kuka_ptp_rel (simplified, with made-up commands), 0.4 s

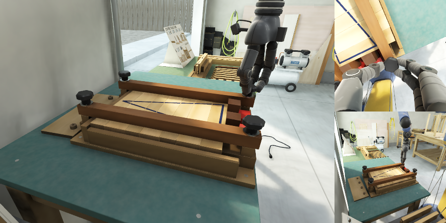R joints 96 47 -123 133 -66 -17 -86, 502 -243 126, 1 0 -100, -23 -97 0, 25, tips 0 -25 176, 15 26 178, -15 20 176. Torso joints 857. Base. Camera 416 316 310, 49 -74 -46, -83 -55 1

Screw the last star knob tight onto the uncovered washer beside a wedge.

PTP_REL {A1 -0.10, A2 -0.07, A3 1.19, A4 -0.20, A5 -1.07, A6 0.96, A7 41.99}
GRIP(10.5)
SET_torso({t1 -5.5})
